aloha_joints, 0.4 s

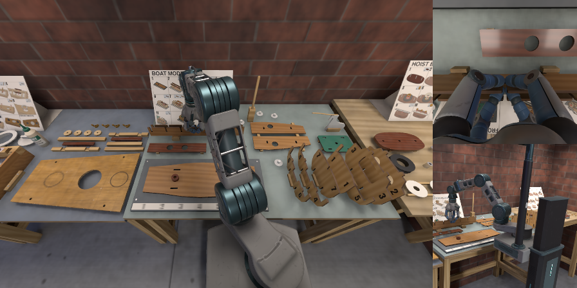R joints -37 15 34 84 0 61 -23, 608 265 41, 0 0 -100, 71 70 0, 8, tips 0 -13 156, 14 0 156, 0 14 157, -14 0 156. Torso joints 580. Base. Head 0 52. Camera 16 163 665, 62 0 -78, 0 -100 0
[-0.647, 0.269, 0.599, 1.469, -0.001, 1.073, -0.403, 0.05, 0.000, -0.013, 0.156, 0.014, 0.000, 0.156, 0.000, 0.014, 0.157, -0.014, 0.000, 0.156, 0.580, 0.000, 0.000, 0.000, 0.001, 0.899]

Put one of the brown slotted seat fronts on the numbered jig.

[-0.677, 0.307, 0.409, 1.702, -0.041, 1.111, -0.376, 0.00, 0.000, -0.002, 0.150, -0.005, 0.000, 0.145, 0.000, -0.006, 0.146, 0.004, 0.000, 0.145, 0.580, 0.000, 0.000, 0.000, 0.001, 0.899]
